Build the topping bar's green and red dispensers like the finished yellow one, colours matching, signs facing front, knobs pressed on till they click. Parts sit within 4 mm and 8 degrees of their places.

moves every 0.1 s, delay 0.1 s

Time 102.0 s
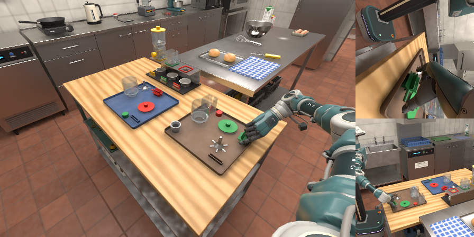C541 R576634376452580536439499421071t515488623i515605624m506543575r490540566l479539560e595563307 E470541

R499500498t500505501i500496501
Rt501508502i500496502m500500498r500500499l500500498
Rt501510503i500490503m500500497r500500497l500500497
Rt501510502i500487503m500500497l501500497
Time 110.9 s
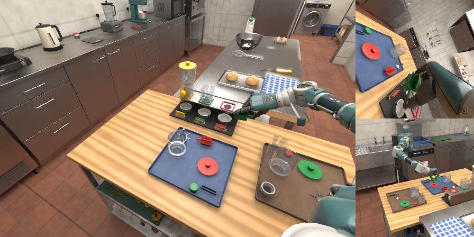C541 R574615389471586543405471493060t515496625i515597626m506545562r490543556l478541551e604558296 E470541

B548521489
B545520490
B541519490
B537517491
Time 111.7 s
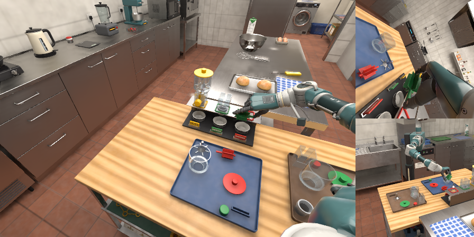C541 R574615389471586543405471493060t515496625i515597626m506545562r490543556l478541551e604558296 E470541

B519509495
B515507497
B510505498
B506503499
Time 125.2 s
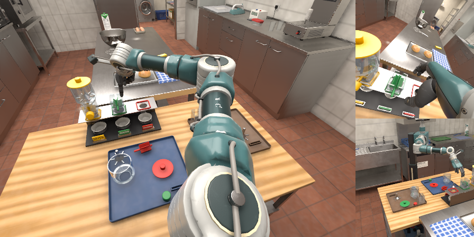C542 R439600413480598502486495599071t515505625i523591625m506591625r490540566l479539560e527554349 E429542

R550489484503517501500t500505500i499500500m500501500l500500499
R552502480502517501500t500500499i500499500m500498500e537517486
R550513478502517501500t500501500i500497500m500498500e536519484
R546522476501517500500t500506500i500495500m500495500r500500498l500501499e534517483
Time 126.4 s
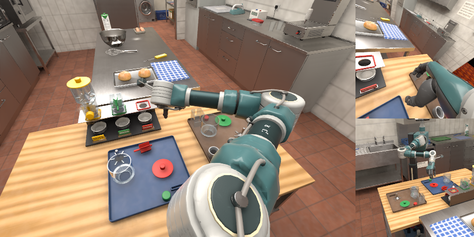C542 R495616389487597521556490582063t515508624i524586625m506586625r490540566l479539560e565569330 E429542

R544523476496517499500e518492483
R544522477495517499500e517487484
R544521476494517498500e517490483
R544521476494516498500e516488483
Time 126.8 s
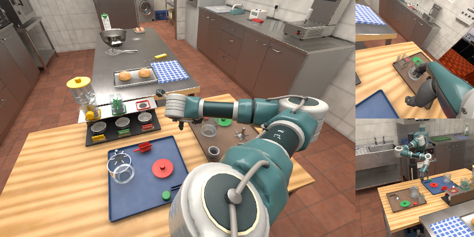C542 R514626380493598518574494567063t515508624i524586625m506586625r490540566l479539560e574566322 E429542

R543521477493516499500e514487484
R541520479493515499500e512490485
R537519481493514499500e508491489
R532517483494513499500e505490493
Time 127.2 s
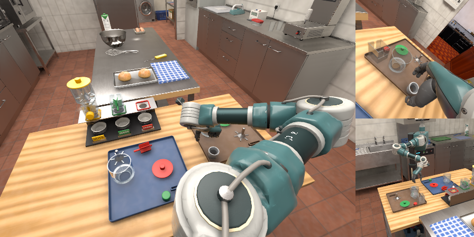C542 R532635370497599510587498548063t515508624i524586625m506586625r490540566l479539560e580562315 E429542

R527516486494511499500
R520515489495509499500
R514513492496507499500
R507507495
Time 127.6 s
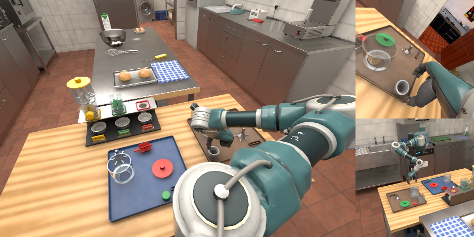C542 R544642364499600502594500534063t515508624i524586625m506586625r490540566l479539560e582559312 E429542

hold
R499500499
hold
hold
R495501503
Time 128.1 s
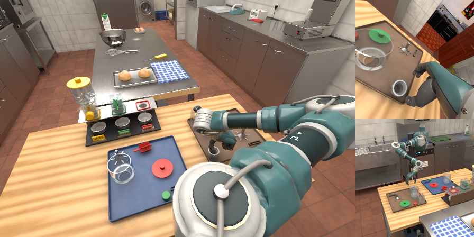C542 R546644363500600500595500531063t515508624i524586625m506586625r490540566l479539560e582559312 E429542

R491503507
R490507508e490508513
R491511507e491508512
R493515504e490508512
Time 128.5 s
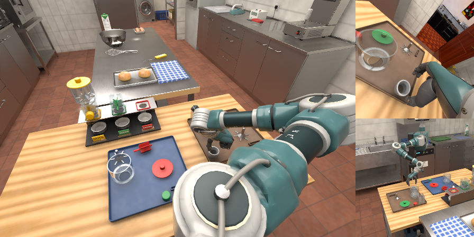C542 R544646365500600500595500531063t515508624i524586625m506586625r490540566l479539560e580560315 E429542

R496518501e492506510
R498516500e493506508
R500513499t500503500i500497500m500497500
R499508500t500505500i500495500m500495500
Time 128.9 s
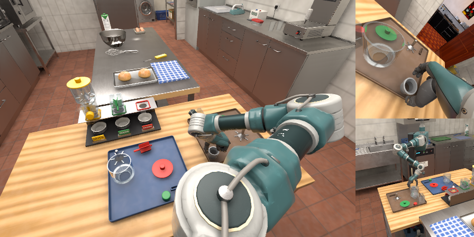C542 R542653366500600500595500531063t515508624i524586625m506586625r490540566l479539560e577562318 E429542

R499504499i500495500m500495500
Rt500504500i500495500m500495500
Rt500504500i500495500m500495500
R500500499t500504500i500495500m500495500
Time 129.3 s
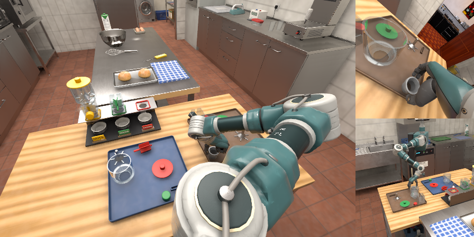C542 R542655367500600500595500531053t515512624i524580625m506580625r490540566l479539560e576563319 E429542

Rt500504500i500495500m500495500
Rt500504500i500495500m500495500
Rt500499500i500501500m500498500
Rt501510499i500496500m500496499r500500499l500500499
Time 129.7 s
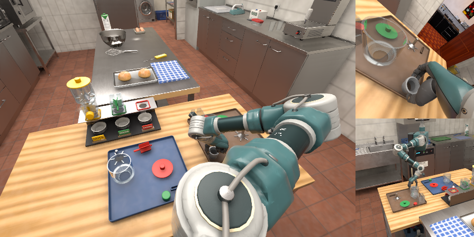C542 R542655367500600500595500531045t515515625i524575625m506575626r490540566l479539560e576563319 E429542

Rt502522496i499491498m500491497r500500497l501500497
Rt502530493i499486497m499487496
Rr500500497l501501497
Rt502529492i498484496m499485495r500500497l501500497
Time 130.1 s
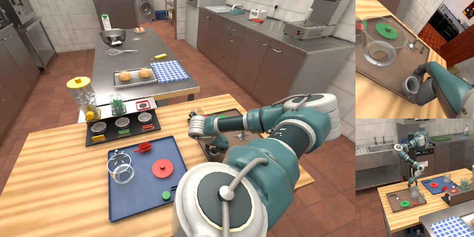C542 R542655367500600500595500531042t515518624i524575625m506574625r490540564l479539557e576563319 E429542

Ri498484497
R498500500r500500497l500500498
R497500500r500500497l500500498
R497500500
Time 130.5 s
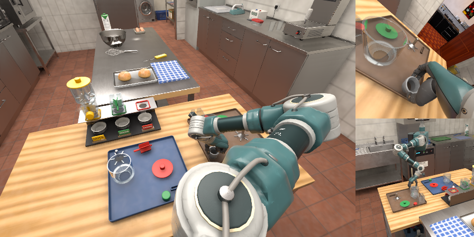C542 R542655367500600500595500531041t515518624i523575625m505574625r490540560l479539554e576563320 E429542

Rr500501497l500501498
hold
hold
R499491499
R498483500500499500500t501529493r499501499l500501499
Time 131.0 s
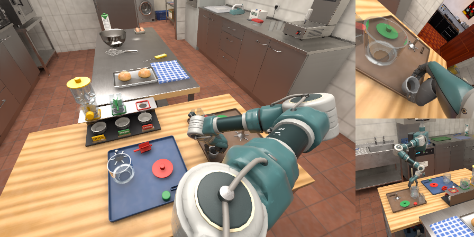C542 R542655367500600500595500531041t515518624i523575625m505574625r490541557l479540552e576563320 E429542

R491477504500496500500e502496498
R482475508500492500500e499497502
R471473514501488501500r500502499e495497507
R464473518501485501500e489498513
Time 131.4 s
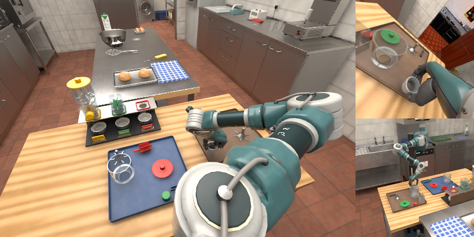C542 R538647369499600500593501536041t514518624i523574625m505573625r490542556l478541551e576561319 E429542

R459473521501485501500e486496517
R457473522501485501500e481499520
R457473522501486500500e481498520
R457474522501486500500e478498521
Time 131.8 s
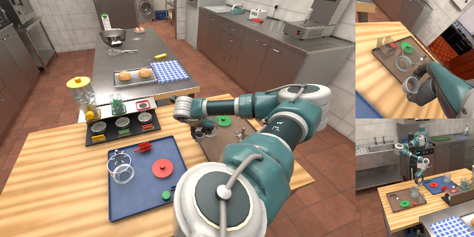C542 R523635377498600501584501555041t514517624i523574625m505573625r490543556l478541551e571560325 E429542

R457475522500487501500e476498521
R456477522500488501500e474500521
R455479522501488500500e470499522
R454481523501489500500e467499522
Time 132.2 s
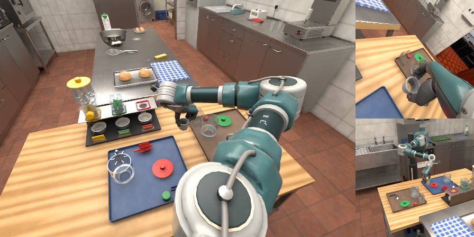C542 R505625387497600500572502570041t514517624i523574625m505573625r490543556l478541551e562559334 E429542

R454486525501490500500
R455490528501491500500
R456494530501491500500
R458497532500492500500
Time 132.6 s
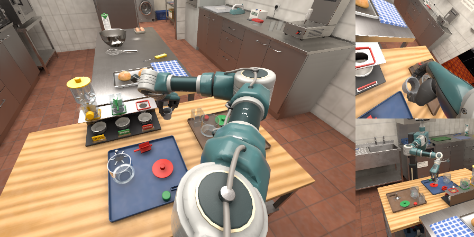C542 R486619398498600500560501580041t514517624i523574625m505573625r490543556l478541551e547558343 E429542

R459499534500493500500
R461500534501493500500
R464501532501494499500
R468502529501496499500
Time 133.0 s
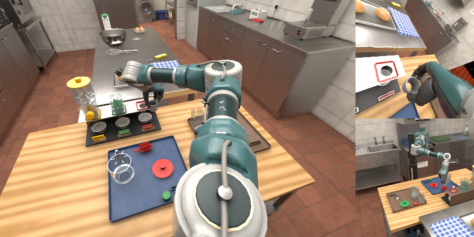C542 R468619412498600499551502586041t514517624i523574625m505573625r490543556l478541551e528556349 E429542

R472503525501497500500e457498504
R477504522501497500500e461499502
R483506517
R488507512501499500500
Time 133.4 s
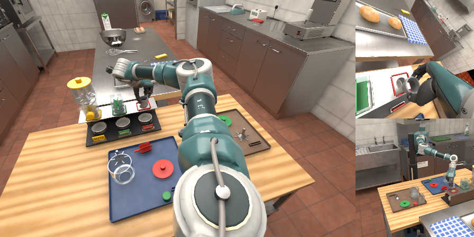C542 R456621423499600499546501589041t514517624i523574625m505573625r490543556l478541551e511556351 E429542

R494505506
Rt503529492m501486496
hold
hold
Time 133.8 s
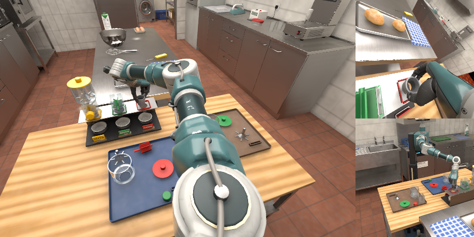C542 R452623427499600499545501589041t514517624i523574625m506573625r490543556l478541551e504557350 E429542

hold
hold
R503499498
hold
hold
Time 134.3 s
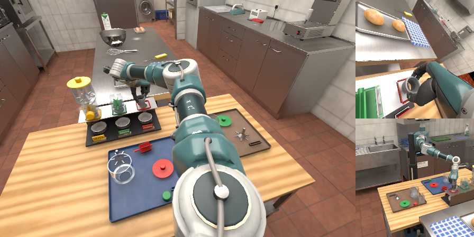C542 R452623427499600500545501589041t514518624i524574626m507574625r490543556l478541551e504557350 E429542

hold
hold
R501500497
R503501496
R504502496
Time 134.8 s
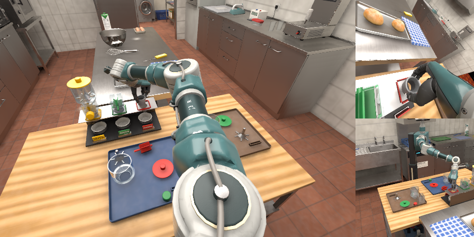C542 R453623427499600500545501589041t514518624i524574626m507574625r490543556l478541551e505557350 E429542

R504503496500500501500
R503504497
R503504498t504529492i498484496
R502504499
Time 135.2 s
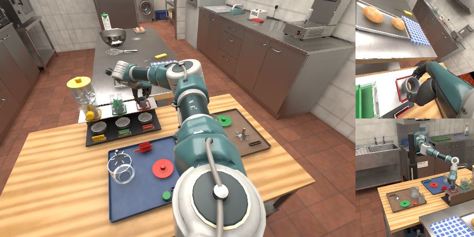C542 R454625426499600500545501589041t514518624i524574626m507574625r490543556l478541551e506557351 E429542

R502504499
R502504499
R501498498
hold
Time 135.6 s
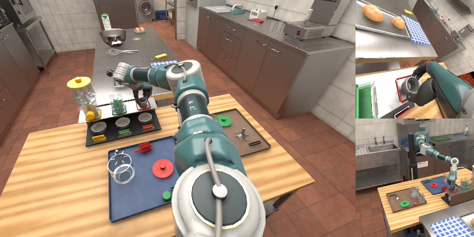C542 R454626427498600500545501589041t515517624i524574625m507573625r490543556l478541551e506558351 E429542

hold
hold
hold
hold
R500493498
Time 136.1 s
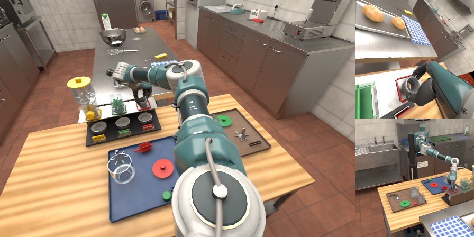C542 R454626427499600500545501589041t516517624i524574625m507573625r490543556l478541551e506558351 E429542

R499489498
R499490497
hold
hold
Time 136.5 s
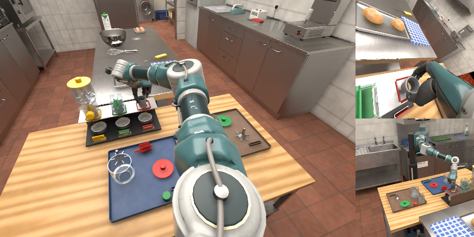C542 R454623426499600500545501589041t516517624i524574625m507573625r490543556l478541551e507557351 E429542

hold
R500500498500500499500
R500501498500500498500
R501502498501500497500
R502504499
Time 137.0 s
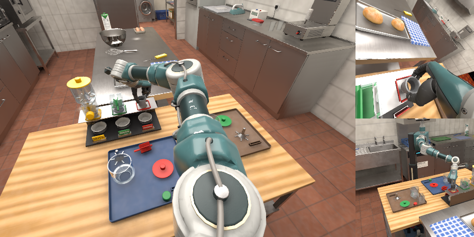C542 R454624426500600499545501589041t516517624i524574625m507573625r490543556l478541551e506557350 E429542

R503504499
R503504499
R503504498
R502504498
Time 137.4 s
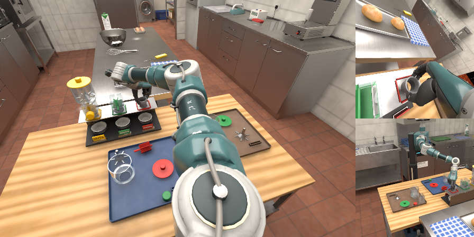C542 R454626427502600500545499589041t516517624i524574625m507573625r490543556l478541551e505558350 E429542

R501504498
R500504498
R500504498t501529493
R501504498
